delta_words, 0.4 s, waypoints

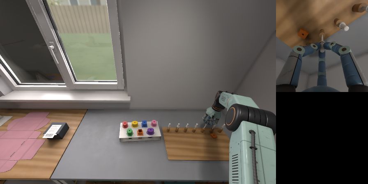R 542 666 524, 1 100 3, -39 -2 92, 7, tips 0 -11 146, 10 6 146, -9 5 146. Base. Camera 799, 0 58 81, 100 0 0

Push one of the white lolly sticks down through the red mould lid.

R left 42 up 74 away 1 tipaway 0 close 7t500508496i490494494m510494493 B500500500
